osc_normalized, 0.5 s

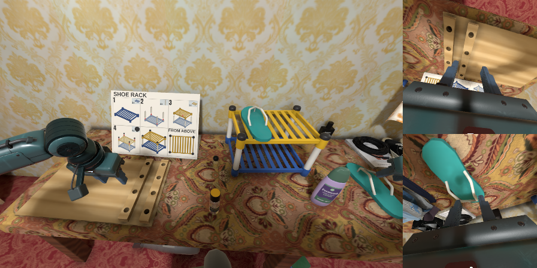R 530 -614 105, 46 -10 -88, 23 97 1, 38. L 400 290 162, 26 0 -97, -1 100 0, 50. Base. Camera 116 7 563, 80 6 -60, 8 -100 0

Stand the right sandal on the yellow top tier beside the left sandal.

[0.060, 0.029, -0.040, 0.000, 0.000, 0.000, 0.32, 0.000, 0.000, 0.000, 0.000, 0.000, 0.000, 0.10, 0.000, 0.000, 0.000]
